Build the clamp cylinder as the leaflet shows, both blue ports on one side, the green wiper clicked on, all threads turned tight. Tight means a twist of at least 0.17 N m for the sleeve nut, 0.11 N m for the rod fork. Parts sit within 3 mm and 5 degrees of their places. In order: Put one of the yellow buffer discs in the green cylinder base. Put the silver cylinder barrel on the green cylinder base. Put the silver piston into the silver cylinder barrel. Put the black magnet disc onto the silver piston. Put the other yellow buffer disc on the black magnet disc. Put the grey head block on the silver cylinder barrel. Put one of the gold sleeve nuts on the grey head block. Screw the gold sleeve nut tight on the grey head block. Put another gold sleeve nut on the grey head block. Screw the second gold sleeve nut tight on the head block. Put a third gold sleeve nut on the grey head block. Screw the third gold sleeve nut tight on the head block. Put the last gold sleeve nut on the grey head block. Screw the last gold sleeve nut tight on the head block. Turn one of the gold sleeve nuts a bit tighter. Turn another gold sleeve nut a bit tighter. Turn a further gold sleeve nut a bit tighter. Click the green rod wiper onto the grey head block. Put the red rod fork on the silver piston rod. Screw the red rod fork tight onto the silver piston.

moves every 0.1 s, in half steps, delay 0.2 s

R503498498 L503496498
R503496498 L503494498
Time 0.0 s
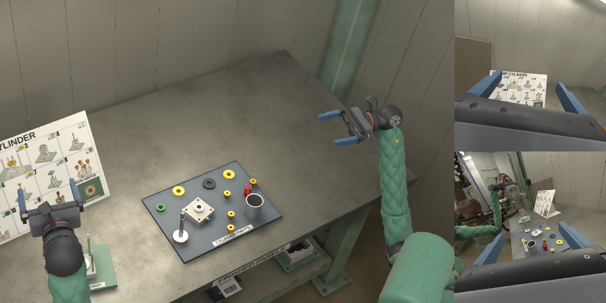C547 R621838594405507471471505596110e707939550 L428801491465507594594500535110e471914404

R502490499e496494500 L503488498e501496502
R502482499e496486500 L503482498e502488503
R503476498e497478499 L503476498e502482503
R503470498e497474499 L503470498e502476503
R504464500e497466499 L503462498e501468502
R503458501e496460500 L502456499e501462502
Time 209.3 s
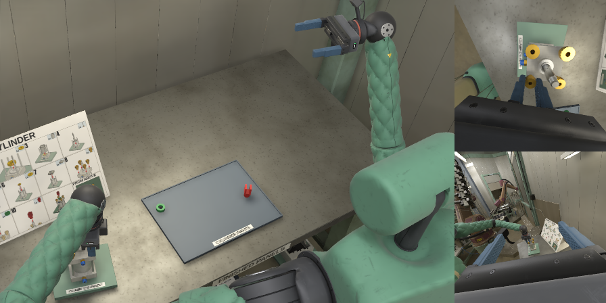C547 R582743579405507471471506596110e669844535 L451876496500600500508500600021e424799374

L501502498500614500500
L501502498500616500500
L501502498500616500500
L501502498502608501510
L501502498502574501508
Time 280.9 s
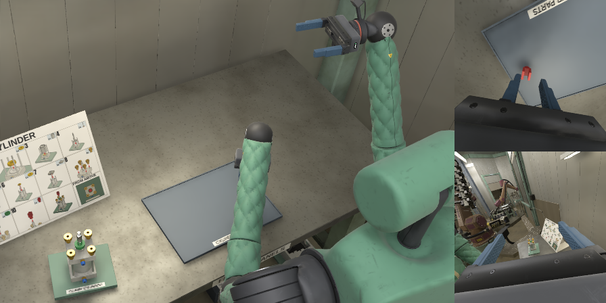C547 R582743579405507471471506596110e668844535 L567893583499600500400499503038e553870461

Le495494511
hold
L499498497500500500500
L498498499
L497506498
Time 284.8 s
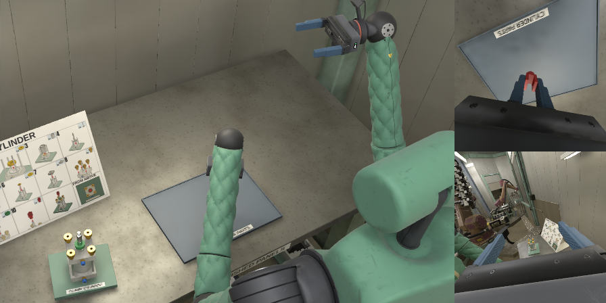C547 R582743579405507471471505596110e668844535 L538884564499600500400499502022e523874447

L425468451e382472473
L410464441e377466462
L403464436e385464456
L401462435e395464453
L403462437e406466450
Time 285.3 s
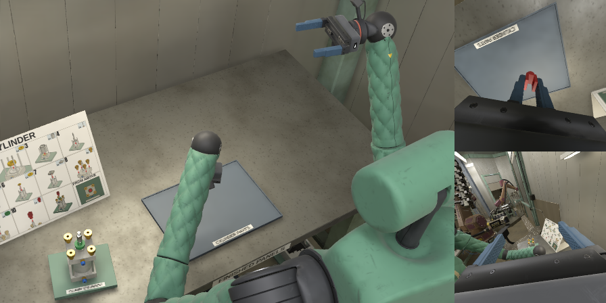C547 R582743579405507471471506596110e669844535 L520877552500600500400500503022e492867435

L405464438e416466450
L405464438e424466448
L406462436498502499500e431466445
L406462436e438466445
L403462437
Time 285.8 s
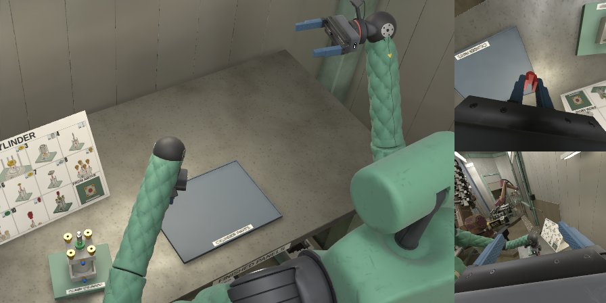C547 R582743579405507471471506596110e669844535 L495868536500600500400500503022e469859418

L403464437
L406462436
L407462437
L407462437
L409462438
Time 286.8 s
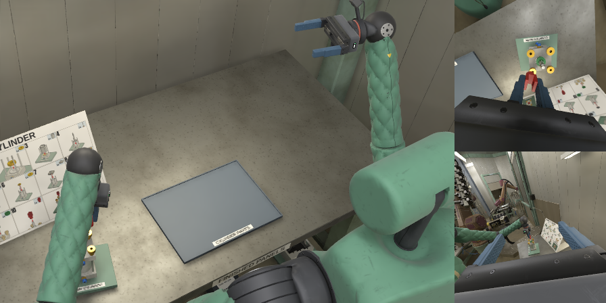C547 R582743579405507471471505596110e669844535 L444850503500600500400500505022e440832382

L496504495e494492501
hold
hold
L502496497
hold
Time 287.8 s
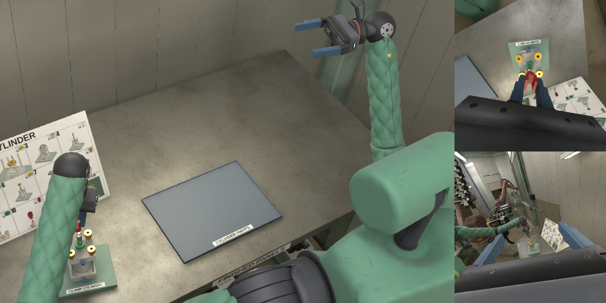C547 R582743579405507471471505596110e669844535 L442852501500600499400500505022e438828379

hold
hold
L502502497e497498508
L504510498e493492503
L503512499e491488503
L503512499e491486503
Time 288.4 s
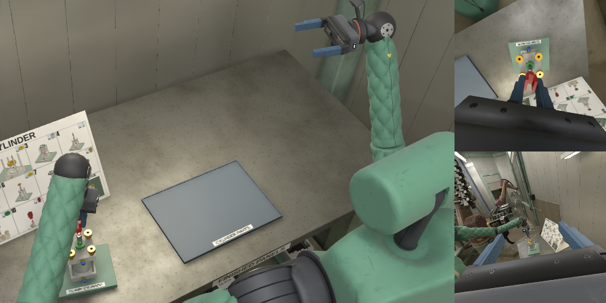C547 R582743579405507471471506596110e669844535 L442853501500600499400500505022e437827378

L501506498e491484503
L501500498e490484505
L504498498e490484505
Le490486508
L504500498
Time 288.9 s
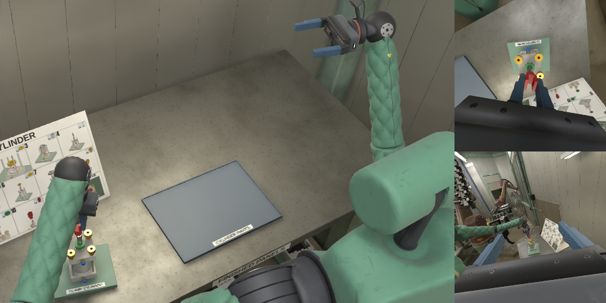C547 R582743579405507471471506596110e669844535 L442855501500600499400500505022e433821376

L503500499
hold
L503498499
L503500499
L502500497502500501500
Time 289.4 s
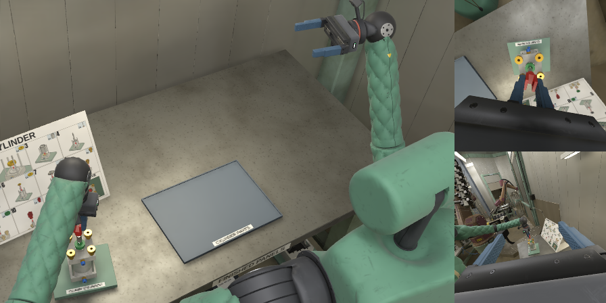C547 R582743579405507471471506596110e669844535 L442856501500600499400500505022e433819376

hold
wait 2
L503496499
hold
hold
L503496499
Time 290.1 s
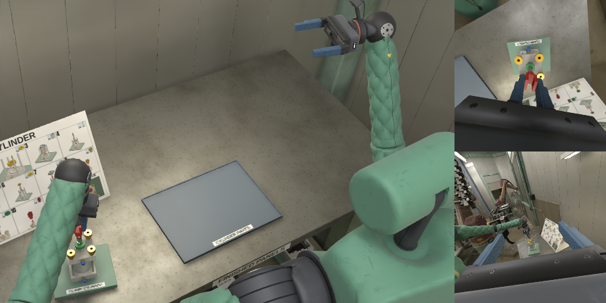C547 R582743579405507471471506596110e669844535 L442857501500600500400500505022e433820376

hold
hold
L503500499
L503504499
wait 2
R494506494
R483516489
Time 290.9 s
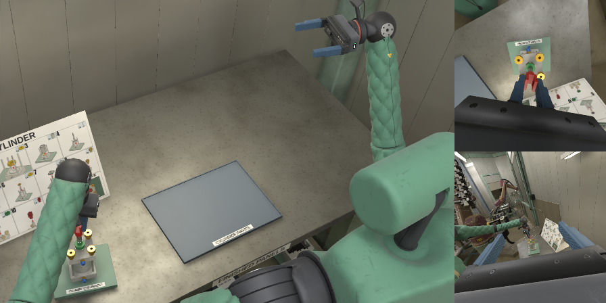C547 R582743579405507471471505596110e669844535 L442857501500600500400500505022e433820376

R467532478
R452546471500498500500
R442558464e466538464
R434566462503496499500e461542458
R428572457503496499500e463542454
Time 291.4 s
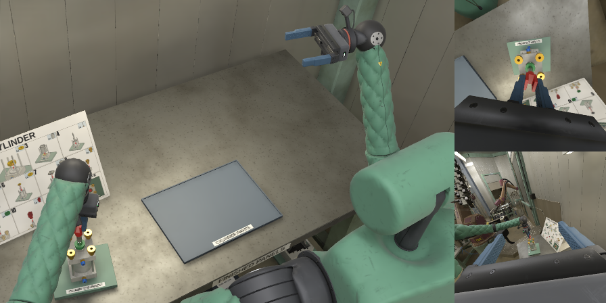C547 R571753573405507470470506595110e664851528 L442857501500600500400500505022e433820376

R424576455500494500500e464540453
R424576455500494500500e464538453
R426574456503494499500e463534454
R426576456503494499500e465532455
R424578455501494498460e465530455
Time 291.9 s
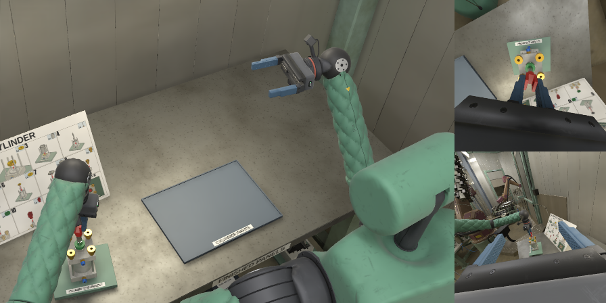C547 R550774561407508465465504594110e656862515 L442857501500600500400500505022e433820376

R423578457501494498460e465526455
R423576457503494499460e464524457
R422576454503494499460e464522457
R422578454501494498460e465520458
R425574458501496498476e465516463
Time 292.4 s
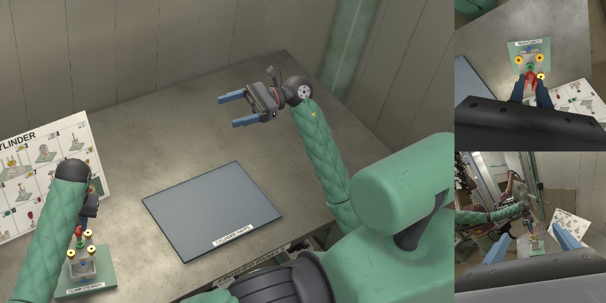C547 R531793551409509460460503592066e647870502 L442857501500600500400500505022e433820376

R428576457503496499500e464514464
R424576455503494499500e461512465
R423576457501494498500e460508467
R423576457501494498500e459506468
R424576455503494499500e458504470
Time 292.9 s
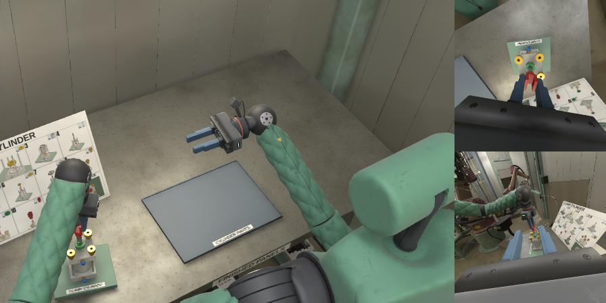C547 R509814539411511455455502590034e638874492 L442857501500600500400500505022e433820376

R424574455503496499500e456502472
R424576455503496499500e455500473
R425574458501494498500e452496478
R423576457501494498500e449494479
R426574456503496499500e448492480
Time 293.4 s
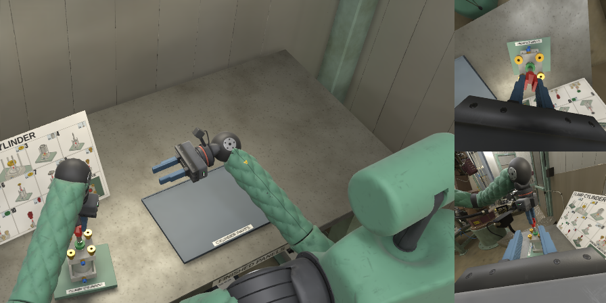C547 R488836528414512451451501587034e628875483 L442857501500600500400500505022e433820376

R424572455503496499500e451488487
R429566458501496498500e467482514
R440554463e471482519
R450548470501498498500e471482515
R451540468e473480523
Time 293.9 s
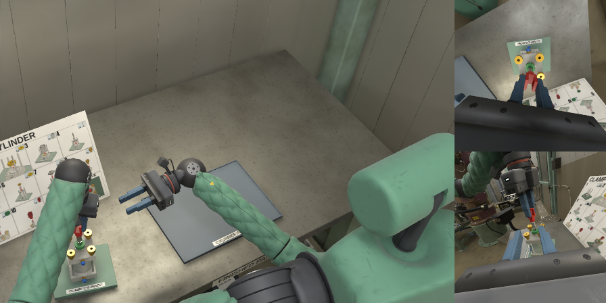C547 R467855516416513447447501585034e619873481 L442857501500600500400500505022e433820377

R452536471502498501500e469480518
R456534472e467480517
R466524475e476480522
R478514483e481482518
R491506492
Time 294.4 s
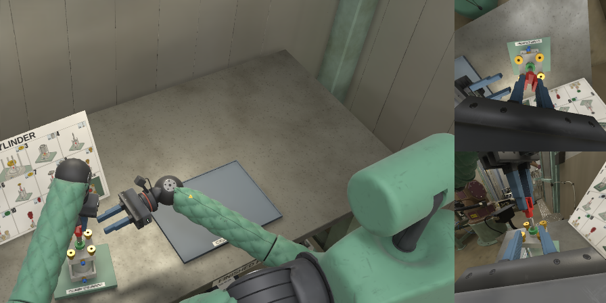C547 R454866508417513445445500584034e614869485 L442857501500600500400500505022e433820377

hold
hold
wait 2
R504494498
R505492496
hold
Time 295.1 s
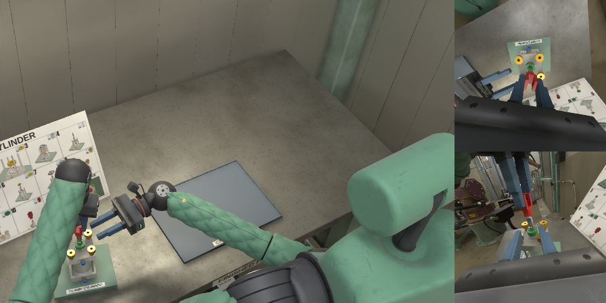C547 R451868507417513446445500584034e613869486 L442857501500600500400500505022e433820377

hold
hold
R493498493
R483498489
R473500482e469480511
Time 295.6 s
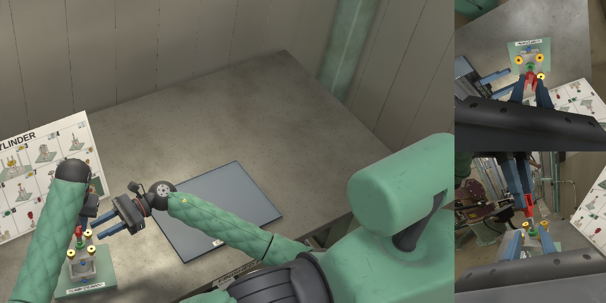C547 R451868506417513446445500584034e613869486 L442857501500600500400500505022e433820377

R467502478e469474522
R467502478e467476517
R469502478e467478514
R476500482e471478515
R483498486e475480512
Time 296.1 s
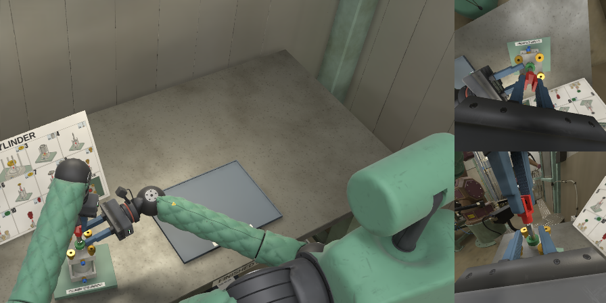C547 R441869500417513446445500584034e608865489 L442857501500600500400500505022e433820377

R494500491
R499496497
hold
R501496498501500498466
hold
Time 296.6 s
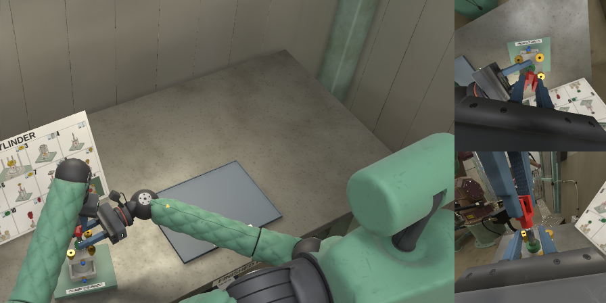C547 R439869499417514446445500584034e606863490 L442857501500600500400500505022e433820377

R503496499500500500500
hold
hold
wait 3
L501502498500546500500
L501502498500594500500
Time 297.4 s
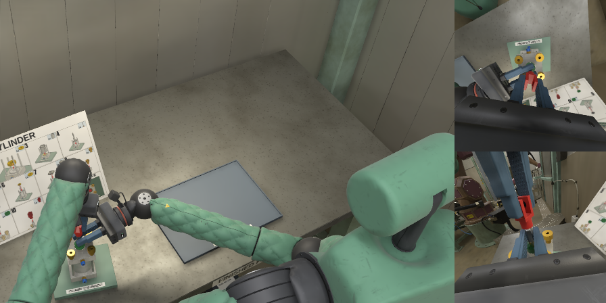C547 R439869499417514446445500584014e606863490 L442857501500600500400500505022e433820377

L501502498500616500500
L501502498500618500500
L501502498500616500500
L501502498500616500500
L501502498500614500500
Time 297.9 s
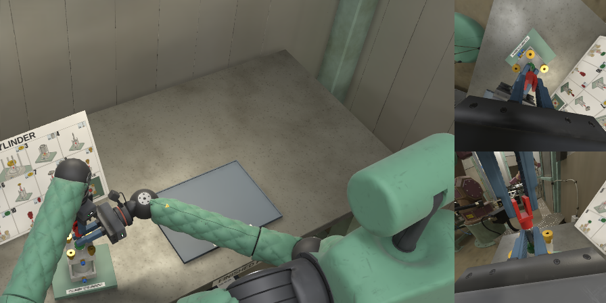C547 R439869499417514446445500584014e606863491 L442857501500600500440500580022e428810376

L501502498500616500500
L501502498500616500500
L503502499500614500500
L503502499500610500500
L503502499500612500500
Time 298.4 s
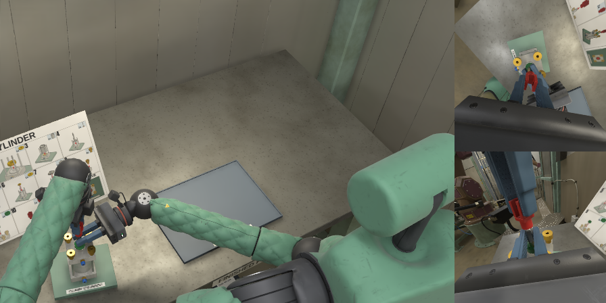C547 R439869499417514446445500584014e606863490 L442857501500600500539500592022e425803376

L503502499500610500500
L503502499500610500515
L503502499500580500500
L503502499500534500500
hold
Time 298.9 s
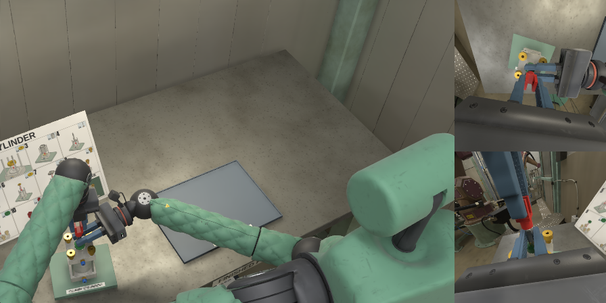C547 R439869499417514446445500584014e606863490 L442857501500600499598500517022e423798377

hold
hold
hold
L501496498502456501500
L501496498502410501500
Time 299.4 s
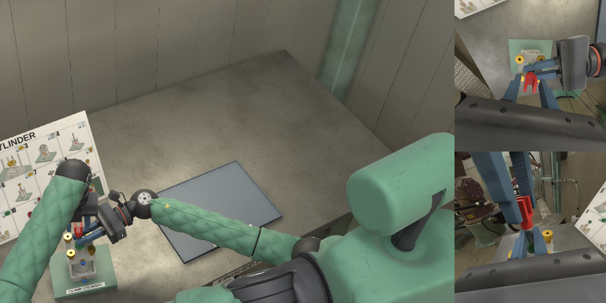C547 R439869499417514446445500584014e606863490 L442858501500600499600500510037e423798377

L504496498500392500500e511532505
L504498498500390500500
L503498499500390500500
L503496499500390500500
L504496498500388500500
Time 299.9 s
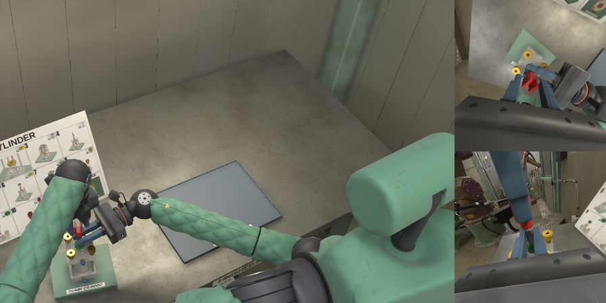C547 R439869499417514446445500584014e606863490 L442858501500600500560500580037e425803376

L504496498500384500500
L501496498500384500500
L501498498500386500500
L503498499497386501500e518544512
L503496499497386501500
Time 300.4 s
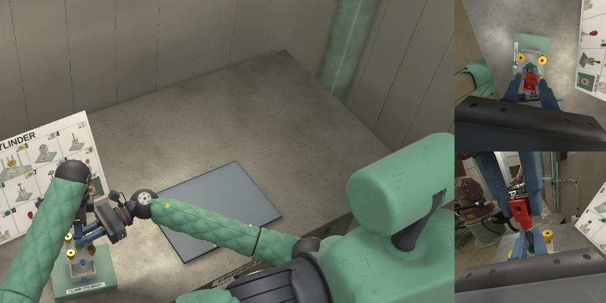C547 R439869499417514446445500584014e606863490 L442858501500600501460500592037e428809375

L503496499500386500500
L504496498502384501500
L504496498500384500500
L503498499500386500500e531556515
L503498499500386500500
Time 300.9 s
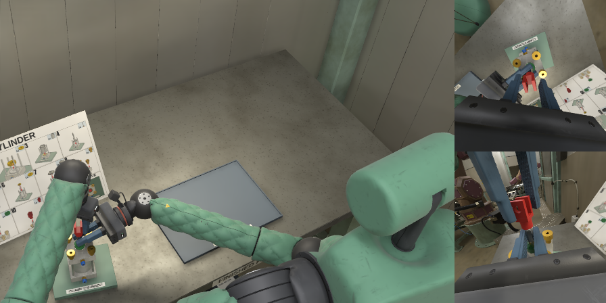C547 R439869499417514446445500584014e606863490 L442858501500600500400500508037e433819376

L503498499499386502500
L503496499499386502500
L503496499500386500500
L504496498500386500500
L504498498500388500463
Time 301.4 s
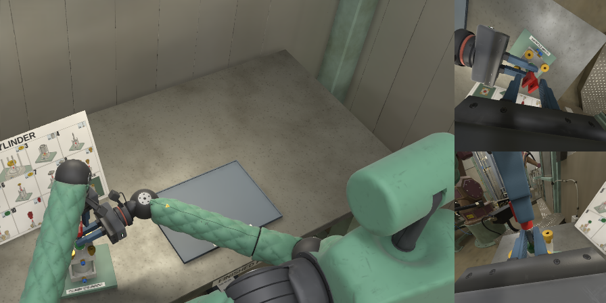C547 R439869499417514446445500584014e606863490 L442858501500600500445500417037e442835379

L503498499500420500500
L503498499499466502500
L503496499499492502500
hold
hold
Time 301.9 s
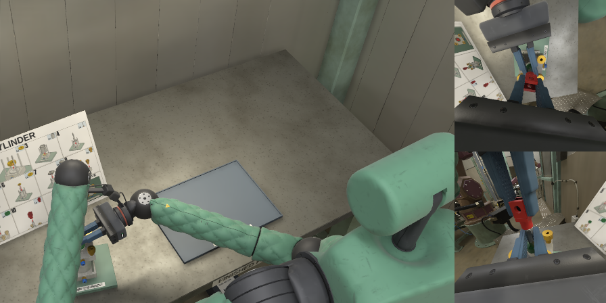C547 R439869499417514446445500584014e606863490 L442858501500600500510500400022e450844382

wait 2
L503496499500546500500
L503496499500592500500
L502496497500610500500
L504496498502614501500
L503496499502612501500
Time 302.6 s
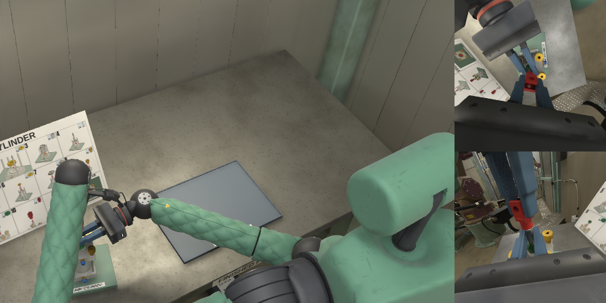C547 R439869499417514446445500584014e606863490 L442858501500600500467500406022e442835379

L503496499500614500500e468452498
L503496499500612500500
L503496499502610501500
L503496499502612501500
L502496497502612501500
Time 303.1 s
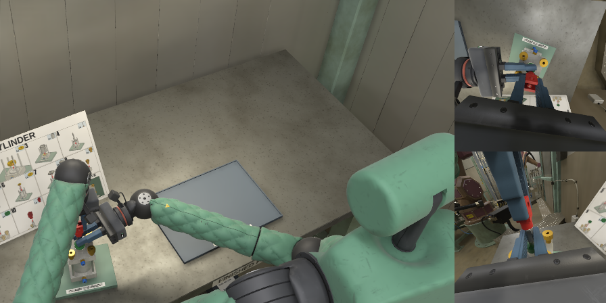C547 R439869499417514446445500584014e606863491 L442858501500600500400500491022e433821377

L501496498502612501500
L501496498500610500500
L503496499500612500500
L503496499502610501500
L503496499502610501500
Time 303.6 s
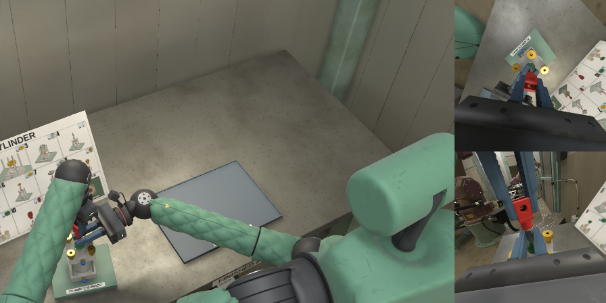C547 R439869499417514446445500584014e606863491 L442858501500600500434501575022e428810376

L501496498500610500500
L501496498500614500500
L501496498500612500500e496492507
L501496498500612500500
L503496499500610500500
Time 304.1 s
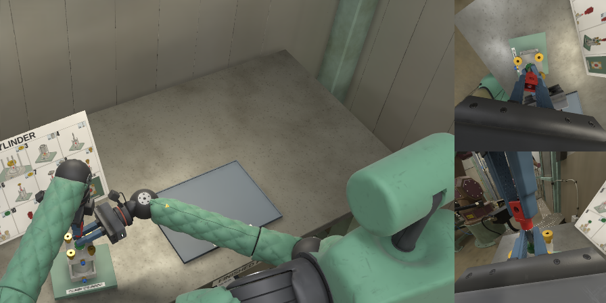C547 R439869499417514446445500584014e606863491 L442858501500600500532500595022e425803376

L503496499500612500500
L503496499500604500515
L501496498500568500500
hold
hold
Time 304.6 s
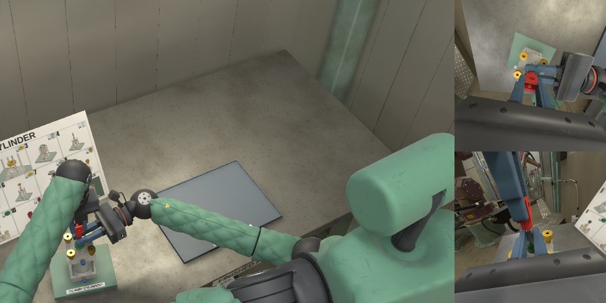C547 R439869499417514446445500584014e606863490 L442858501500600500597500525037e423799376

L503498499500500500500
hold
hold
hold
L504496498500454500500
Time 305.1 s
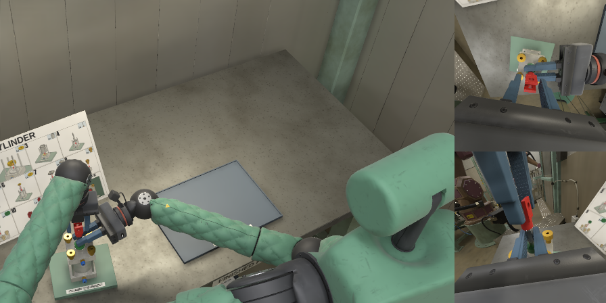C547 R439869499417514446445500584014e606863490 L442858501500600499597500523037e423799377

L504496498500410500500
L503496499502392501500
L503494499502390501500
L504496498500390500500
L503496499500392500500
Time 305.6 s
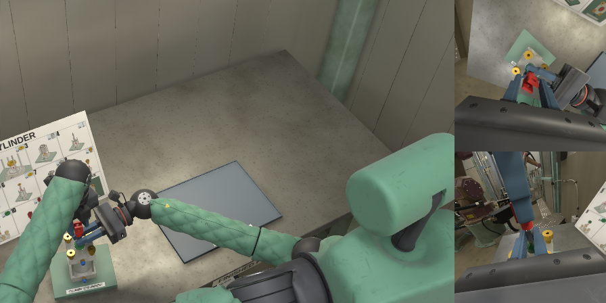C547 R439869499417514446445500584014e606863490 L442858501500600500556500583037e425802376

L503498499500388500500
L503496499500388500500e516538508
L501496498500384500500
L504498498500386500500
L504498498498384499500
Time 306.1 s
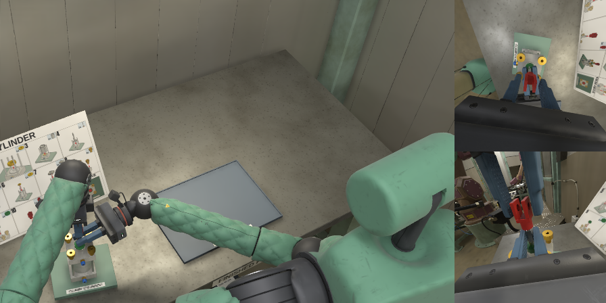C547 R439869499417514446445500584014e606863490 L442858501500600500448500586037e428809376

L503496499500384500500
L503496499499386502500
L503496499499384502500e525550514
L503498499500386500500
L503498499500384500500
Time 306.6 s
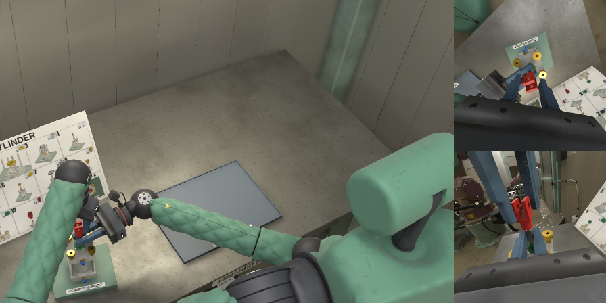C547 R439869499417514446445500584014e606863490 L442858501500600500400500495037e432818376

L501496498500386500500
L504496498500386500500
L504496498500384500500e542566520
L503496499500384500500
L503498499499386502500
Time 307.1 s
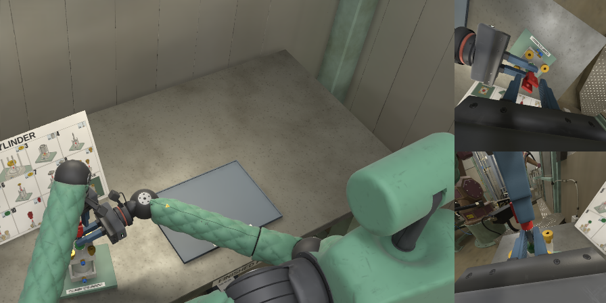C547 R439869499417514446445500584014e606863490 L442858501501600501457501410037e441833378

L503498499499388502463
L503496499500420500500
L504496498500464500500
L501496498
hold
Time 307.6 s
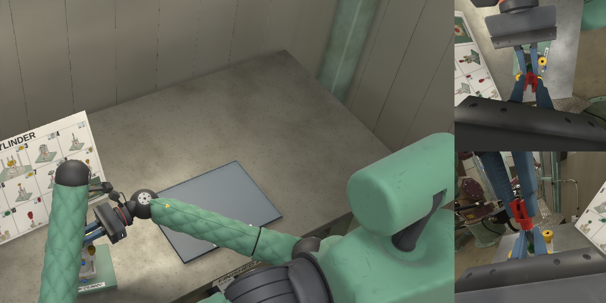C547 R439869499417514446445500584014e606863490 L442858501500600500524500403022e451846383

hold
L503496499499548502500
L503496499499594502500
L501496498502612501500
L501496498502614501500
L501496498500614500500
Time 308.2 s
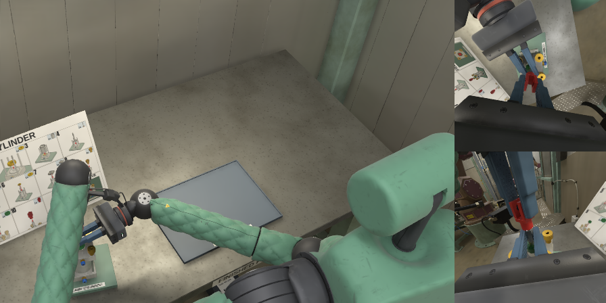C547 R439869499417514446445500584014e606863490 L442858501500600500469500405022e443836380

L503496499500614500500
L503496499502616501500
L503496499502614501500
L503496499502614501500
L503496499502614501500
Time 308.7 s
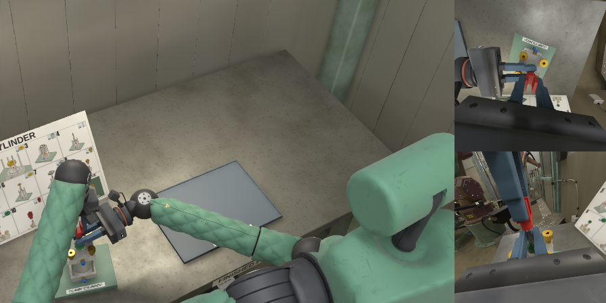C547 R439869499417514446445500584014e606863491 L442858501500600500400500492022e433821377

L503496499502616501500
L501496498500614500500
L503496499500616500500
L503496499502614501500e491482506
L503496499502614501500
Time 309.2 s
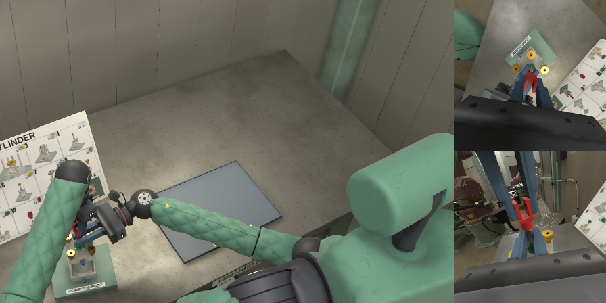C547 R439869499417514446445500584014e606863491 L442858501500600500445501583022e428810376

L501496498500616500500
L501496498500614500500
L503496499502614501500
L503496499502610501500
L503496499500610500500
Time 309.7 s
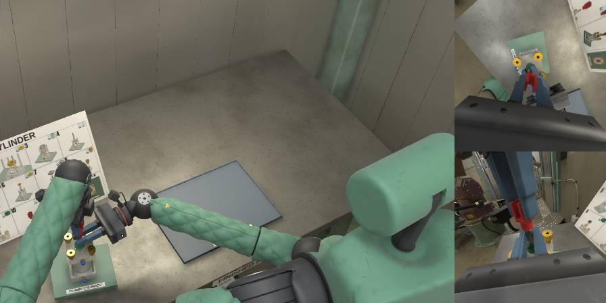C547 R439869499417514446445500584014e606863491 L442858501500600500537500593022e425803376

L501496498500612500500
L501496498500606500515
L501496498500570500500
L503496499500530500500
hold
